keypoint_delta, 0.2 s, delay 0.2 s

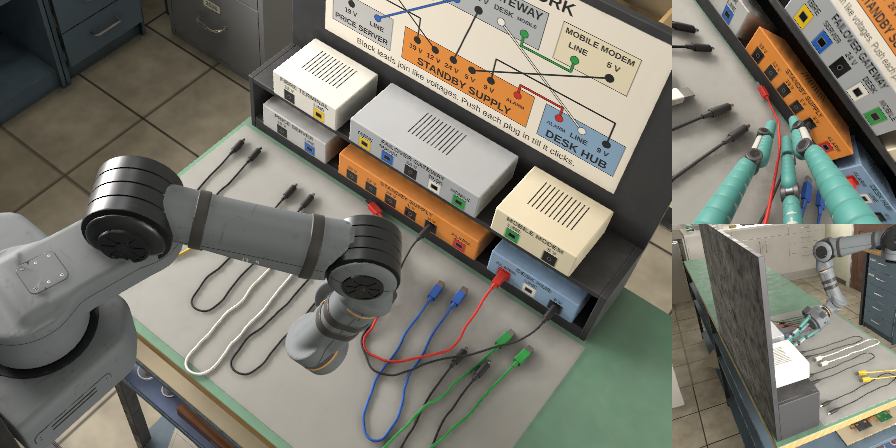R 132 1212 869, 41 34 85, 15 -94 31, 25. Base. Camera 1257, 3 80 60, 100 -4 0

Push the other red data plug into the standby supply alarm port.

R516512529507499498508499497 B500500500
